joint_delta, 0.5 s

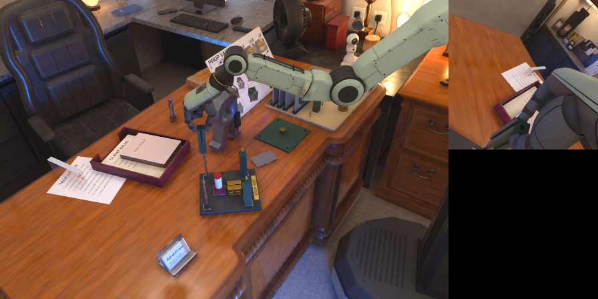R joints -20 42 72 1 -74 -5, 784 281 261, 6 -2 -100, 91 42 4, 9, tips 19 36 148, 21 75 150, 8 54 76, -13 51 68. Torso joints 727. Base. Camera 272 1117 983, 35 -68 -65, -91 -40 -8

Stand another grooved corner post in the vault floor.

R498492495492515505491t502519494i503481493m500500500r500500500 B500500500
